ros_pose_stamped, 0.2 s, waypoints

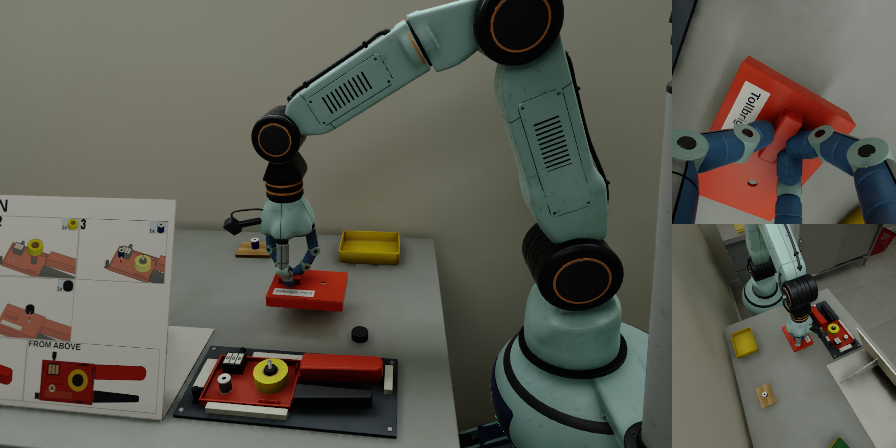R 415 5 80, 1 0 -100, 1 -100 0, 7, tips 0 -16 144, 5 8 142, -6 8 141. Camera 237 656 508, 13 -89 -44, -99 -13 -3
pose: {position: {x: 0.4153, y: 0.0046, z: 0.0798}, orientation: {x: -1.000, y: -0.007, z: -0.004, w: 0.002}}
gripper: {position: 0.0070}
thumb: {thumb_x: 0.0000, thumb_y: -0.0159, thumb_z: 0.1444}
index: {index_x: 0.0046, index_y: 0.0077, index_z: 0.1417}
middle: {middle_x: -0.0055, middle_y: 0.0078, middle_z: 0.1414}

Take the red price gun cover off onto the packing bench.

pose: {position: {x: 0.4173, y: 0.0001, z: 0.0384}, orientation: {x: -1.000, y: -0.006, z: -0.004, w: -0.001}}
gripper: {position: 0.0273}
thumb: {thumb_x: 0.0000, thumb_y: 0.0148, thumb_z: 0.1236}
index: {index_x: -0.0224, index_y: -0.0132, index_z: 0.1137}
middle: {middle_x: 0.0215, middle_y: -0.0122, middle_z: 0.1144}
